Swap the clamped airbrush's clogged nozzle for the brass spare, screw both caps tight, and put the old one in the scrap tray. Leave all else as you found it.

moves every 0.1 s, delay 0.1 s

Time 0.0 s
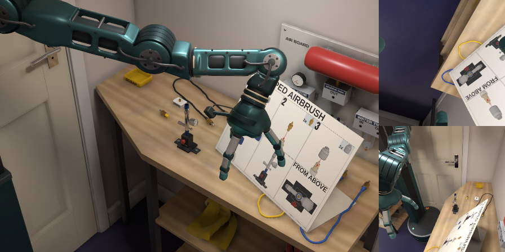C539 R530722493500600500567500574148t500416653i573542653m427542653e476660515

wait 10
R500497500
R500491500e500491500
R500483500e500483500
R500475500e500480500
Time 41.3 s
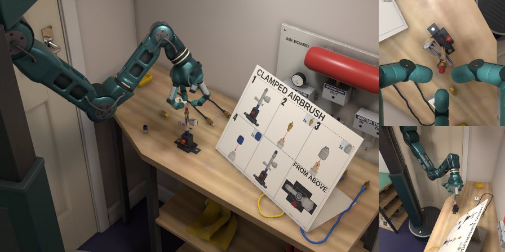C539 R493749581500600500404500528027t500479636i518511636m481511636e430731560

R500513500t500502499i498499499m502499499
R499514501t500505497i493496496m507496496
R499510501t500500501i500500501m501500500
R500506500t500503499i496497498m505497498
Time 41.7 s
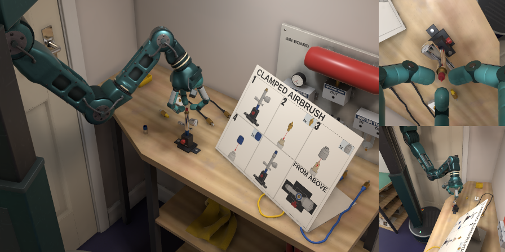C539 R493753581500600500404500529017t500483634i514508634m485508634e429732559

Rt500499502i501500502m500500502
Rt500501499i497498499m502499499
Rt500505497i493496496m506496496
Rt500502501i499500501m501499501
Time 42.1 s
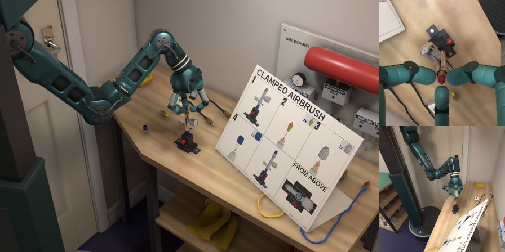C539 R493754581500600500404500529014t500483635i513507635m487507635e428733559

R500499500t500503502i498499503m502499503
Rt500502502i499499503m501499503
Rt500504501i497498501m503498501
Rt500505500i496498500m504498500
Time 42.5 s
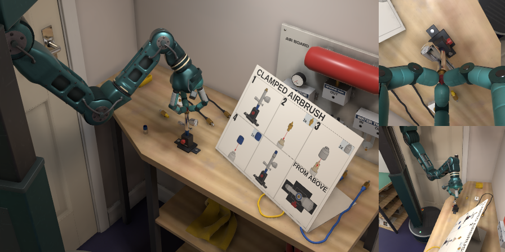C539 R493754581500600500404500529007t500488636i509505636m490506636e428733559

R500499500t500505500i499500500m501500500
Rt500502498i496498497m504498497
Rt500502497i495497495m505497495
hold
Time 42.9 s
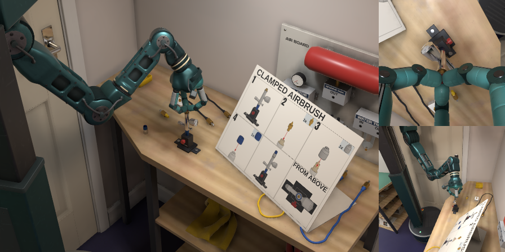C539 R493754581500600500404500529003t500491637i509505637m491505637e428733559

Rt500503498i494497496m506497496
Ri493496496m507496496
R500499500t500504498i493496495m507496495
R500494500t500504497i492496494m508496494
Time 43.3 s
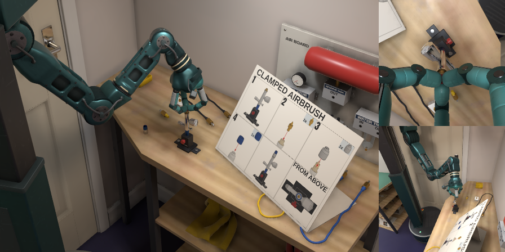C539 R493754581500600500404500529003t500490636i509505637m491505637e428733559

R499489503500499500500t500505496i491495493m509495493
R492492517501493499500
R484501532501486499500i490495492m510495492
R478508543500482498500t500506495i489494491m511494491
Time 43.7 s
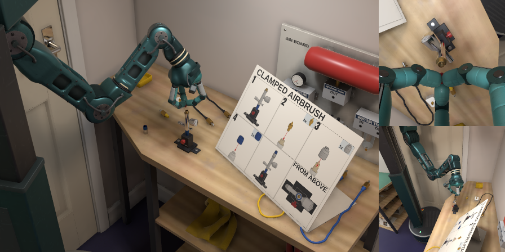C539 R491751586501600501403500523003t500490636i509505637m491505637e428732560

R476511548501481498500
R474513549501480498500t500507495i488494490m512494490
R475514548501480498500i487493489m513493489
R475514549502480499500t500508494i487493489m513493489
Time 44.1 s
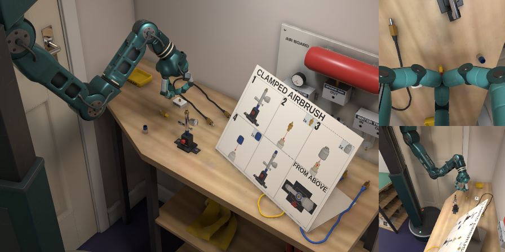C539 R481756606503600501400503495003t500491636i509505637m491505637e421734565

R476514549502481499500i486493488m514493488
R475514549502481498500
R475515548502482498500t500509493i485492487m515492487
R475515549502482499500t500510492i484492486m516492486
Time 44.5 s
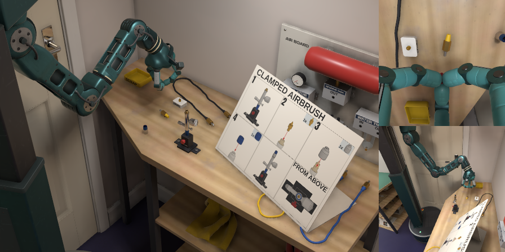C539 R471762626505600504406506467003t500491636i509505637m491505637e416734570

R476514548502483499500
R476514549503483498500t500511492i483491485m517491485
R476515548503484498500t500511491i482491484m518491484
R476515548502484498500
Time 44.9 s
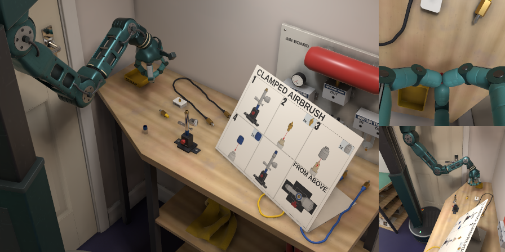C539 R461768647505600507417509445003t500491636i509505637m491505637e412732577

R476516548502484499500t500512491i481490483m519490483
R476516548502485499500t500513490i481490482m519490482
R477516547503486499500i480490481m520490481
R481515540503488498500
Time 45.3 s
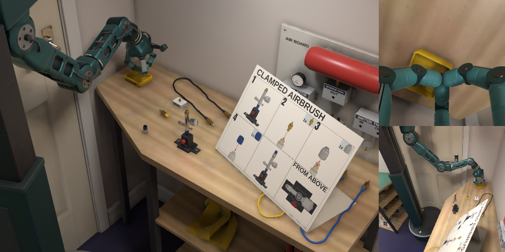C539 R451775667505599510431511428003t500491636i508505637m491505637e410726587

R486513530502491499500
R492508517501495499500
hold
R501500500501500500500
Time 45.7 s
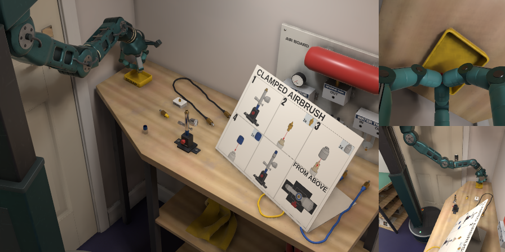C539 R445780678505599512440513421003t500491636i508505637m491505637e409719595

hold
hold
hold
Ri480490481m520490481
R501500500i480490481m520490481
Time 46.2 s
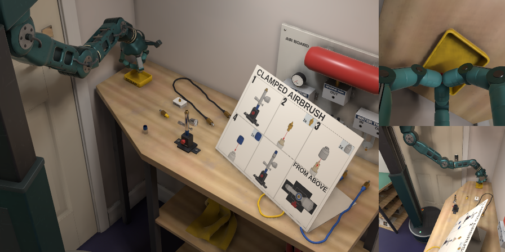C539 R446780678505599513440513421003t500491636i508505637m491505637e409719595

Ri480490481m520490481
Ri480490481m520490481
Ri480490481m520490481
Ri480490481m520490481
Ri480490481m520490481
R500504496498500501500i480490481m520490481
R499511489495501502500i480490481m520490481
R499515487492501503500i480490481m520490481
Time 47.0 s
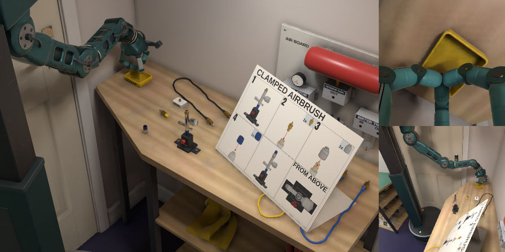C539 R446781677504599511440511421003t500491636i508505637m491505637e410719595

R499517493491500503500i480490481m520490481
R500512498493500503500i480490481m520490481
R499506500i480490481m520490481
Ri480490481m520490481
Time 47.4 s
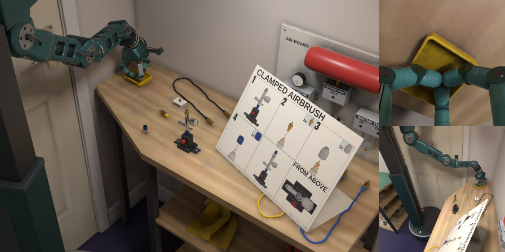C539 R445787674500600500439500421003t500491636i508505637m491505637e412713600

Ri480490481m520490481
Ri480490481m521490481
Ri480490481m521490481
Rt500510492i484492486m516492486
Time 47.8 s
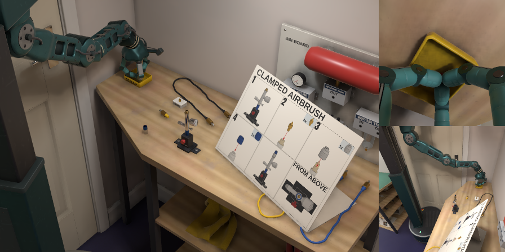C539 R445787674500600500439500421003t500491636i508505637m491505637e412712600

Rt500504498i494497496m506497496
Rt500499500i501500500m499500500
Rt500498500m499501500
R501498499t500497500i502501500m498501500
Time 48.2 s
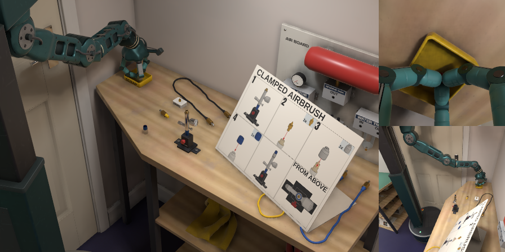C539 R445787674500600500439500421004t500490636i509505637m491505637e412712600

R505490496500503500500t500496500i504502500m496502500
R511482491500507500500t500494500i506503500m494503500
R523484480499514500500
R534490470499521500500
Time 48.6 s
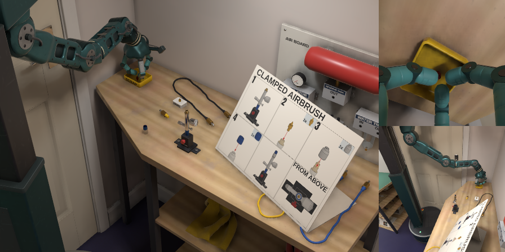C539 R448782671500600501434501425014t500484636i513507637m487508637e412715598

R540495466500524500500
R540497466500525500500
R540499466499525500500
R540499466499525500500
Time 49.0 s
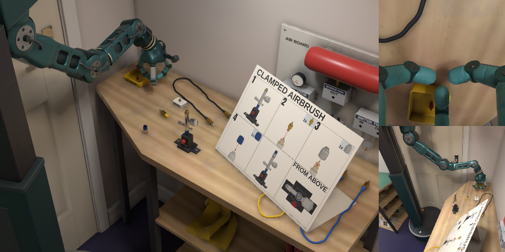C539 R464780657500600500412500452018t500483636i515509637m485509637e417720591

R539500466500525500500
R538501467500525500500
R533504472499521500500
R525504479499516499500
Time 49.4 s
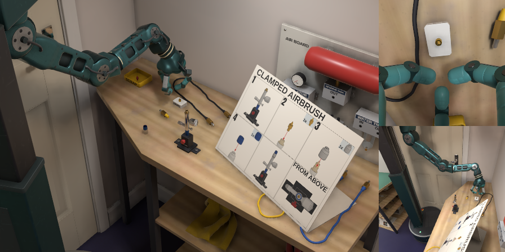C539 R481780643499600501401500487018t500483636i515509637m485509637e424720587

R513504488499509499500
hold
hold
hold
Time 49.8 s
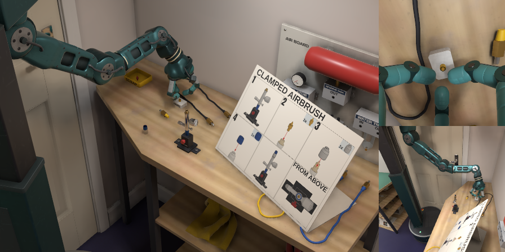C539 R485782639500600500400500498018t500483636i515509637m485509637e427718586

R500500500
R501501500
R501507498
R501512497
R500514497
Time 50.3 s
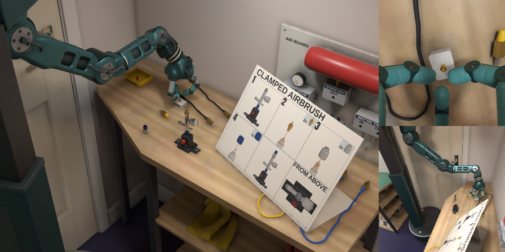C539 R486782639500600500400500498018t500483636i515509637m485509637e427718586

R500511499
R500506500
hold
hold
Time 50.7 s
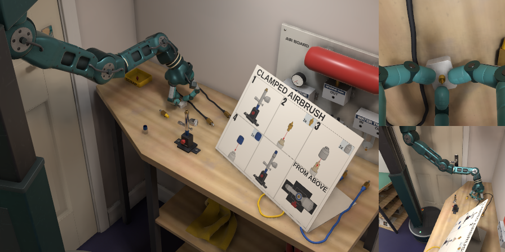C539 R486787638500600500400500498018t500483636i515509637m485509637e428717586

Rt500503500i497498500m503498500
Rt500506500i495497500m505497500
R500501500
Rt500505500i495497500m505497500
Rt500504500i495497499m505497499
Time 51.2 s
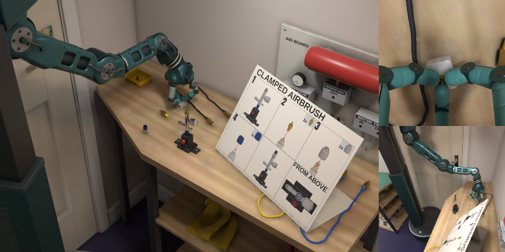C539 R486787638500600500400500498008t500488636i510506637m489506637e428717586

Rt500504500i495497499m505497499
Rt500502498i496497496m505497496
Rt500502497i495497495m505497495
hold
Rt500503497
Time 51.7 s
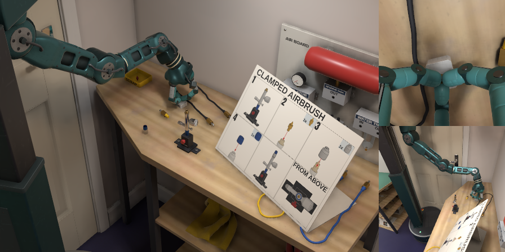C539 R486787638500600500400500498003t500490636i508505637m491505637e428717587

Ri495497496m505497496
hold
Rt500505497i493496495m507496495
hold
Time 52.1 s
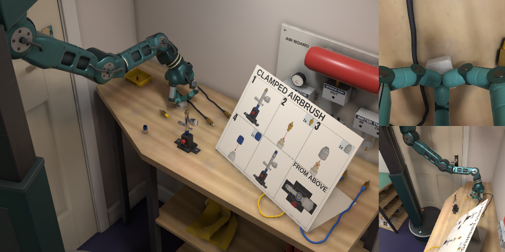C539 R486787638500600500400500498003t500490636i508505636m491505636e428717587

Ri492495494m508495494
Rt500506496m509495493
Ri491494493
R500499500t500507495i490494492m510494492
R500495500
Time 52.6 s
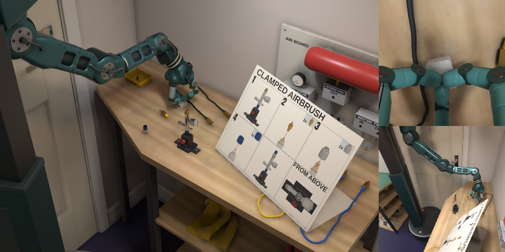C539 R486787638500600500400500498003t500490636i508505636m491505636e428717587

R500488498501501500500t500508494i489493491m511493491
R501479491
R502472482500502500500t500509494i488492490m512493490
R504470471500504501500t500509493i487492489m513492489
